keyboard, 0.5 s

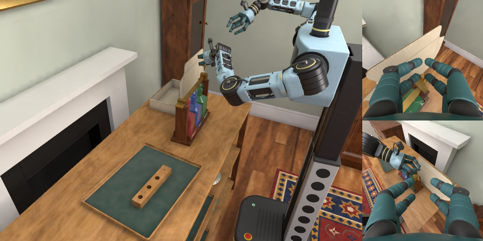R 293 461 1532, -73 58 -35, -43 1 90, 29, tips 19 -23 131, 19 23 131, -19 23 131, -19 -23 131. L 141 605 1424, -28 55 79, 94 -1 33, 4, tips 19 12 129, 19 -8 128, -19 -13 130, -19 13 130. Base. Camera 937, 1 58 82, 100 -2 0

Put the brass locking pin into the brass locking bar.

R> a1 s1 L> d2 f4 w2 x1
